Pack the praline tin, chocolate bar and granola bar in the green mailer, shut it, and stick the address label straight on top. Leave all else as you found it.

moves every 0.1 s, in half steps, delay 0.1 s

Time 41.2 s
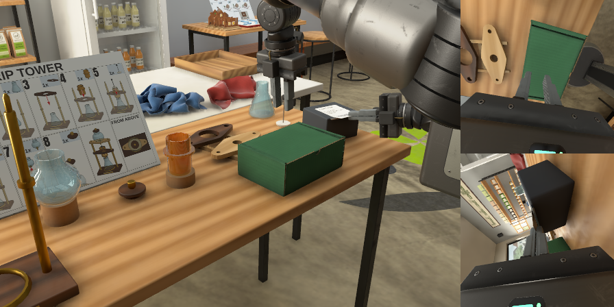C524 R580597527416517551509598482000e695562505 L529578491508599507567500426018e509497427

hold
hold
hold
hold
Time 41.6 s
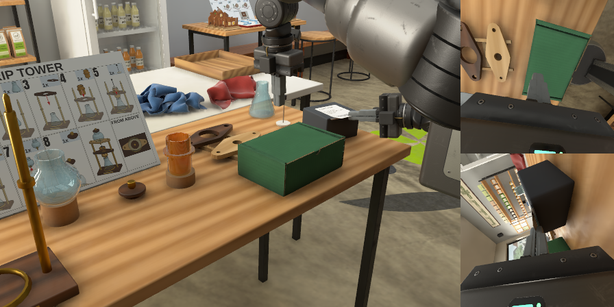C524 R580597527416517551509598482000e695562505 L528578492507600506567500426000e512496428

hold
L498502501
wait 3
R499480503
R497454499
R490422489499498498500
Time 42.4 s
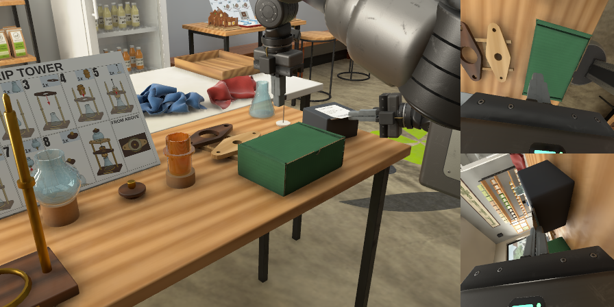C524 R580596527416518551510598482000e695561505 L528578492507600506567500426000e512496428

R481414471499496498500
R462438445500492500500
R442474419500488500500e453544503
R432498407500488500500e432570498
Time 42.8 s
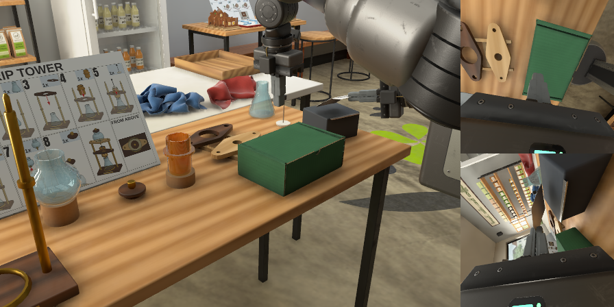C524 R576582521415518549511598482000e695557508 L528578492507600506567500426000e512496428

R427502402500486500500e423580489
R429502401501486502500e419584480
R431500400501486502500
R432500402500488500500
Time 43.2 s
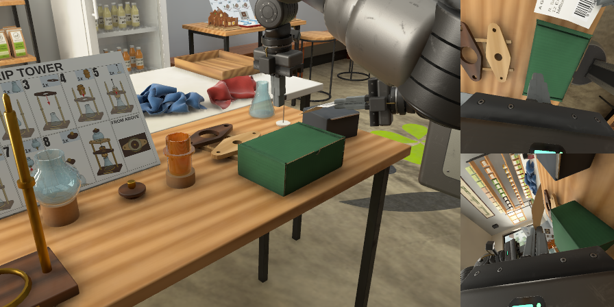C524 R562582502410518541512598483000e681572506 L528578492507600506567500426000e512496428

R431502405500488500500
R432500408498488501500
R441500416498488501500e422558454
R460500442500492500500e445534469 L500500500
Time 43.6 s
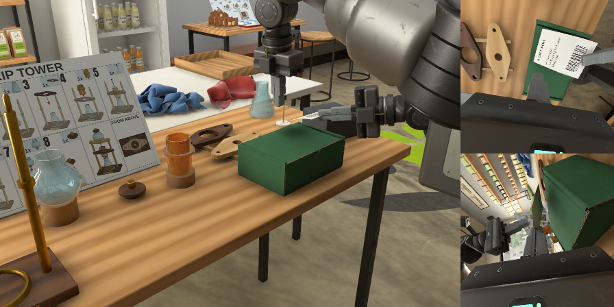C524 R549582483407518533513598484000e663589496 L528578492507600506567500426000e512496428

R480502469
R493502490
hold
hold
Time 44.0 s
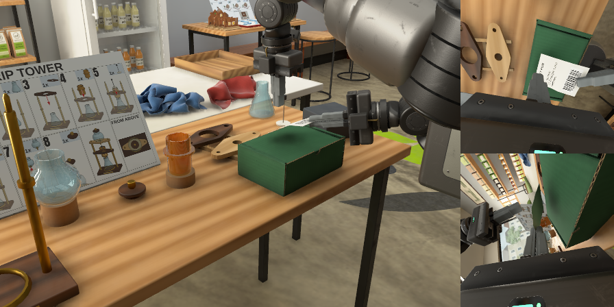C524 R543582475406518529514598484000e656594491 L528578492507600506567500426000e512496428

hold
R501518502
R499534503 L500504500
R499540503 L500526500
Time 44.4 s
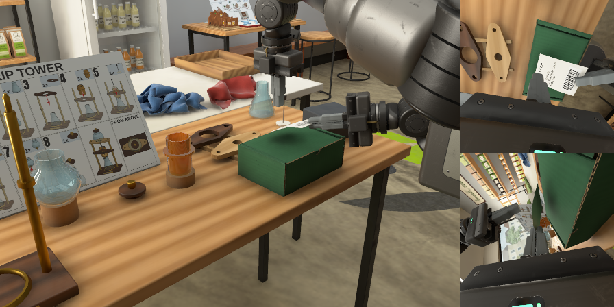C524 R543584476406518530514598484000e656594492 L528578492507600506567500426000e512496428

R498536501 L500550500
R498532501 L499566498
R499526498 L497566499
R502516499 L500556500
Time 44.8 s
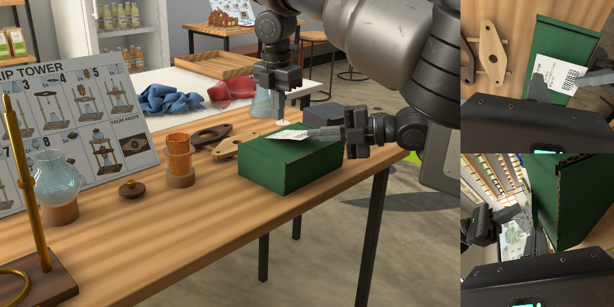C524 R543591476406518530514598484000e659594491 L528588492507600505567500426000e511502429

R502506499 L500544500
R500500500 L500530500
L500520500
L500512500
